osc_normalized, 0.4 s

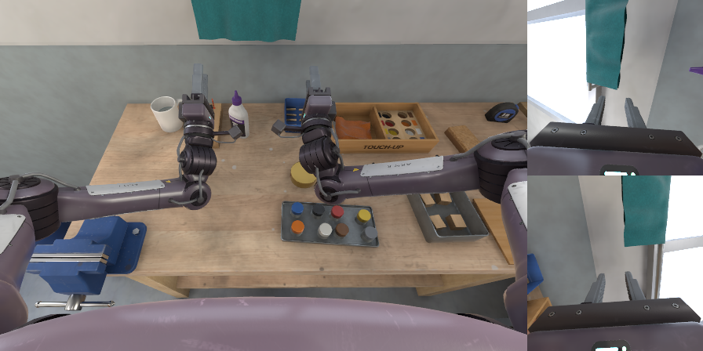R 647 -119 258, 97 0 24, -24 -1 97, 36. L 642 149 272, 88 0 47, 47 0 -88, 36. Base. Head 0 56. Camera 128 0 609, 55 0 -83, 0 -100 0

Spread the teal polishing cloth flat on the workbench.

[0.087, 0.178, 0.058, -0.011, -0.380, 0.002, 0.35, 0.095, -0.033, 0.031, -0.013, -0.185, 0.000, 0.35, 0.000, 0.000, 0.000, 0.000, 0.000]
